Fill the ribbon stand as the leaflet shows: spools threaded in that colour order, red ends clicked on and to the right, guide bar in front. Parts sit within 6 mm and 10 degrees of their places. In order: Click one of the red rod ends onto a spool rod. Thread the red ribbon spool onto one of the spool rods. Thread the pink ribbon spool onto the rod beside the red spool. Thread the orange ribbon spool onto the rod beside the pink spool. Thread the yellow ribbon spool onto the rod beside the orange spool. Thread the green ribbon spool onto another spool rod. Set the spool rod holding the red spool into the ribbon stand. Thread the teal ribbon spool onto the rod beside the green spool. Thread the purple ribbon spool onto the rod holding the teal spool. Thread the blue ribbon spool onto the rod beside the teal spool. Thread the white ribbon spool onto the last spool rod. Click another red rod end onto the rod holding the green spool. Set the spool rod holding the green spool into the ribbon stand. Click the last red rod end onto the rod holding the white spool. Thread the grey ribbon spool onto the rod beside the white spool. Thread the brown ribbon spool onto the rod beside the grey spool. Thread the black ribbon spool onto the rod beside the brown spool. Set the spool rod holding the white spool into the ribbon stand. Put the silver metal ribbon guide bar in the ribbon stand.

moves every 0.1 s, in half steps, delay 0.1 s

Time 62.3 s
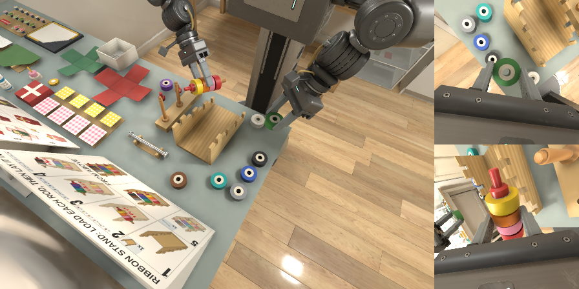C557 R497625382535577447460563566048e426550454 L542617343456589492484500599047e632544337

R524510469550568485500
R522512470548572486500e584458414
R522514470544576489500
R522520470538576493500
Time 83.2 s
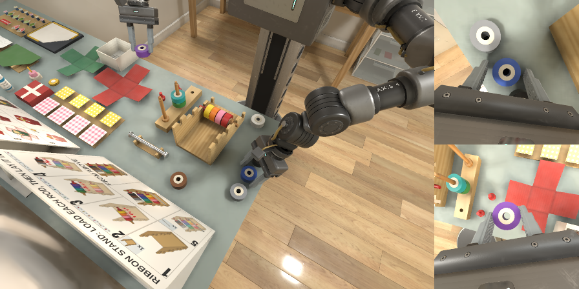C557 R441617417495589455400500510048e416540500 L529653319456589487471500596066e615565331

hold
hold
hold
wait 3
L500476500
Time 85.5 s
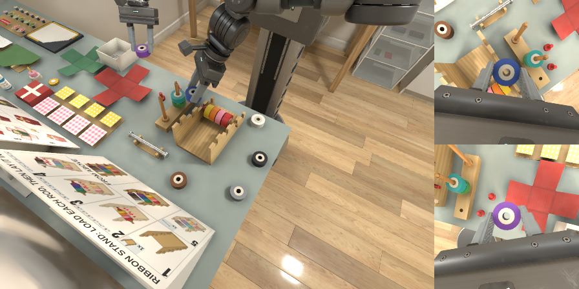C557 R440617417495589455400500510048e416540500 L482617372456589491481500598046e562537352

L447494562
L460494546502504501500
L473496532
hold
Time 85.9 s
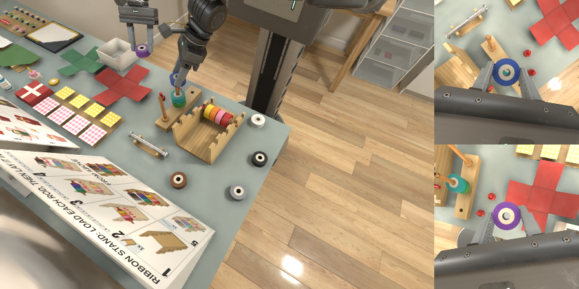C557 R440617417495589455400500510048e416540500 L471616384456589493483500599046e552537359

L496500505499500502500
hold
L502500501
hold
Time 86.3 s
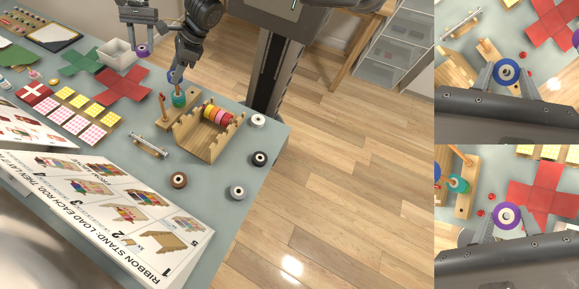C557 R440617417495589455400500510048e416540500 L470616385455589492483500599046e552537360

L500504500
L500516500
L500528500
L500532500
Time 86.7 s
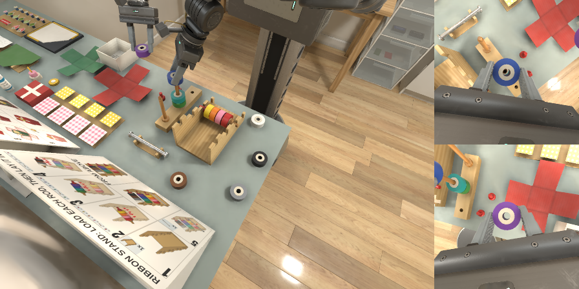C557 R440617417495589455400500510048e416540500 L470619385455589493483500599046e551539359

L500540500
L502552501
L502554501
L501546498
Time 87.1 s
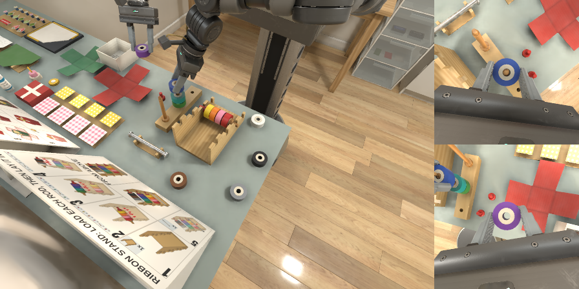C557 R440617417495589455400500510048e416540500 L470628385455589492483500599046e550546359

L501530498
L502514501
hold
hold
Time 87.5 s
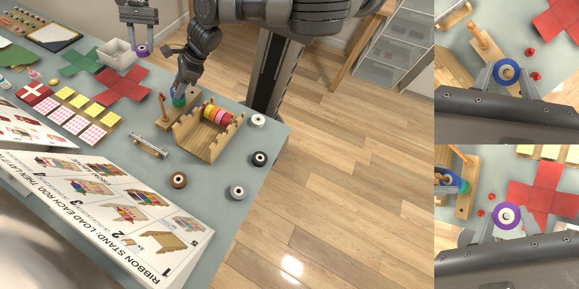C557 R441617417495589455400500510048e416540500 L470632385454589492483500599046e549549358

hold
L500504500501500498520
hold
hold
hold
